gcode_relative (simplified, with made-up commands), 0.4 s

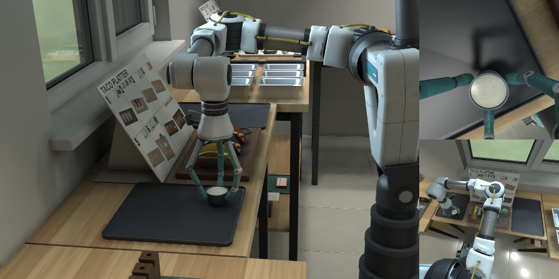R 451 80 33, 1 0 -100, -92 -39 -1, 49, tips 0 -32 200, 27 16 201, -26 15 200. Camera 385 1229 614, 6 -93 -36, -100 -5 -4

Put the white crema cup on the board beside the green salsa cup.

G91 G1 X-0.2 Y-0.2 Z7.4 A0.0 B0.0 C0.0 S33.6
M100 (thumb) 0.0 4.4 -0.8
M100 (index) -2.7 -1.6 -0.3
M100 (middle) 3.1 -1.2 -0.5
